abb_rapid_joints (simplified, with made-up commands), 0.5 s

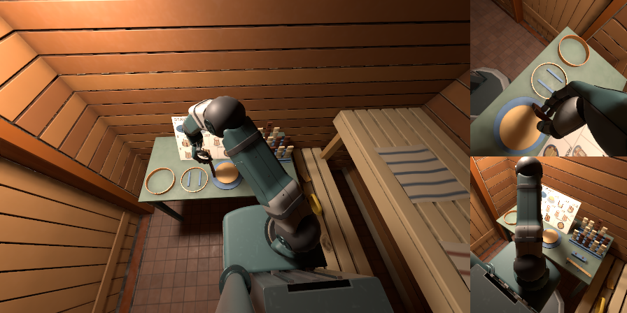R joints -37 51 89 45 -50, 462 284 999, -9 -64 -76, 0 77 -64, 18, tips 15 30 124, 24 63 125, 7 63 125. Torso joints 807. Base. Head -4 58. Camera 9 168 1744, 53 -4 -85, -7 -100 0
MoveAbsJ [-37.1,50.7,88.9,45.2,-49.6], v10, fine, tool0;
g_MoveTo 17.6;
Set_thumb [14.9,30.4,124.3];
Set_index [23.5,63.2,125.4];
Set_middle [6.6,62.8,124.9];
Set_torso [806.6];
Set_base [0.0,0.0,0.0];
Set_head [-3.9,57.9];

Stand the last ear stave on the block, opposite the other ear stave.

MoveAbsJ [-36.4,50.0,90.6,44.3,-50.3], v30, fine, tool0;
g_MoveTo 28.7;
Set_thumb [14.9,25.4,124.3];
Set_index [23.6,68.2,125.4];
Set_middle [6.6,68.8,124.9];
